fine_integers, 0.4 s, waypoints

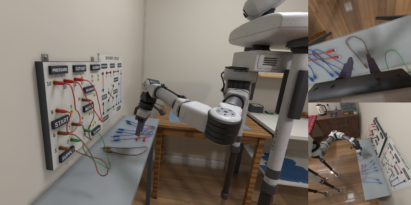R 677 18 915, 21 -3 -98, 18 98 1, 40. Base. Camera 615 773 1247, 0 -97 -24, -100 -1 6
67714,1848,91503,2686,29139,-116,3990,0,0,0

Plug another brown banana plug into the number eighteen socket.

82032,3304,85967,2827,24353,-931,2590,-2,-1,2
